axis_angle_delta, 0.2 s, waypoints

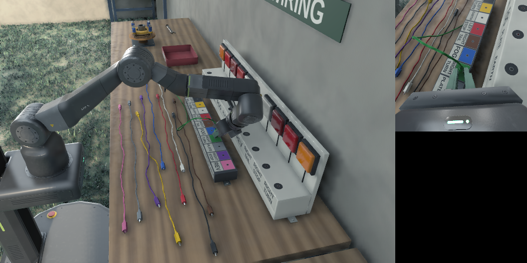R 696 -91 850, -27 58 -77, 91 42 0, 14. Base. Camera 407 -982 1520, 19 79 -58, 97 -23 0

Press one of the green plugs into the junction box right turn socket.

position: -0.1 0.0 -0.7; gripper: 0.0
base: 0.0 0.0 0.0
